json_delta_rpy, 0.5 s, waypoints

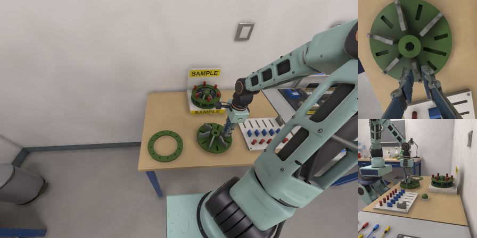R 397 -147 876, 0 0 -100, 100 -2 0, 20. Base. Camera -3 130 1462, 65 -4 -76, -6 -100 0

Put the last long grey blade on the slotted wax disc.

{"arm": {"position": {"x": 13.7, "y": -60.8, "z": 33.7}, "rotation": {"roll": 0.0, "pitch": -0.1, "yaw": -14.2}, "grip": 0.19}, "base": {"forward": -0.1, "left": -0.1, "turn_left": 0.0}}
